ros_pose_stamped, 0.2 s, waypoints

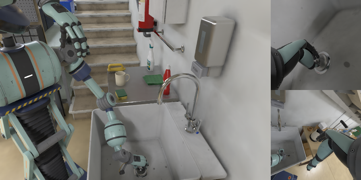R 379 61 836, 0 0 -100, 100 0 0, 96, tips 15 -12 123, 21 106 124, 4 106 125, -13 107 122. L 492 307 29, -8 25 -96, -75 -66 -11, 13, tips 14 -31 124, 23 -58 125, 6 -60 125, -10 -43 56. Camera 874 -282 1025, -50 69 -52, 81 59 0
right_pose: {position: {x: 0.3792, y: 0.0615, z: 0.8363}, orientation: {x: 0.708, y: 0.706, z: -0.001, w: 0.000}}
right_gripper: {position: 0.0960}
right_thumb: {thumb_x: 0.0149, thumb_y: -0.0120, thumb_z: 0.1231}
right_index: {index_x: 0.0211, index_y: 0.1056, index_z: 0.1242}
right_middle: {middle_x: 0.0039, middle_y: 0.1063, middle_z: 0.1253}
right_ring: {ring_x: -0.0126, ring_y: 0.1067, ring_z: 0.1216}
left_pose: {position: {x: 0.4925, y: 0.3072, z: 0.0289}, orientation: {x: -0.906, y: 0.402, z: 0.088, w: 0.100}}
left_gripper: {position: 0.0127}
left_thumb: {thumb_x: 0.0140, thumb_y: -0.0311, thumb_z: 0.1241}
left_index: {index_x: 0.0234, index_y: -0.0579, index_z: 0.1253}
left_middle: {middle_x: 0.0063, middle_y: -0.0598, middle_z: 0.1252}
left_ring: {ring_x: -0.0101, ring_y: -0.0434, ring_z: 0.0557}

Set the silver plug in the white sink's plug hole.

right_pose: {position: {x: 0.3790, y: 0.0615, z: 0.8364}, orientation: {x: 0.708, y: 0.706, z: 0.000, w: 0.000}}
left_pose: {position: {x: 0.4919, y: 0.3070, z: 0.0290}, orientation: {x: -0.906, y: 0.402, z: 0.088, w: 0.100}}
left_gripper: {position: 0.0002}
left_thumb: {thumb_x: 0.0150, thumb_y: -0.0411, thumb_z: 0.1211}
left_index: {index_x: 0.0234, index_y: -0.0549, index_z: 0.1243}
left_middle: {middle_x: 0.0063, middle_y: -0.0528, middle_z: 0.1222}
left_ring: {ring_x: -0.0101, ring_y: -0.0435, ring_z: 0.0557}
